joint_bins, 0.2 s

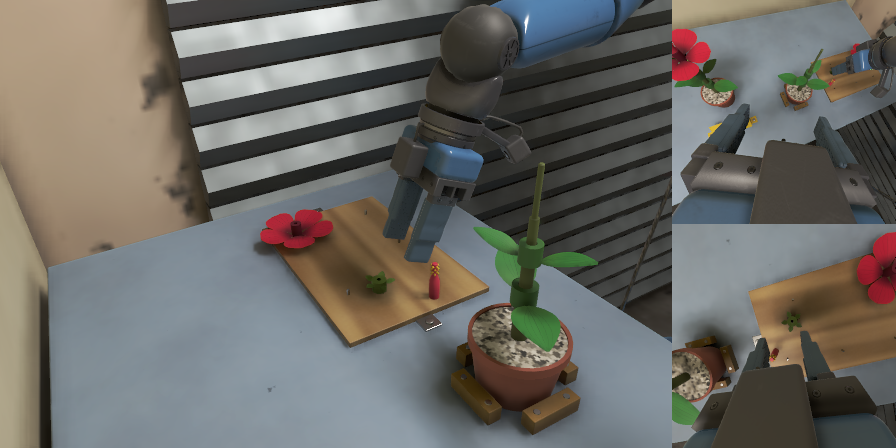R joints -2 11 79 -7 -71 21, 584 -227 81, 35 -11 -93, -31 -95 0, 46. L joints -3 1 116 27 -82 -36, 536 91 258, 51 -48 -72, -69 -73 0, 94. Torso joints 785. Base. Camera 958 144 411, -51 -70 -50, -78 63 -7

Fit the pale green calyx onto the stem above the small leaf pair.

134 134 113 130 133 126 125 128 128 128 128 128 128 255 128 128 128 128
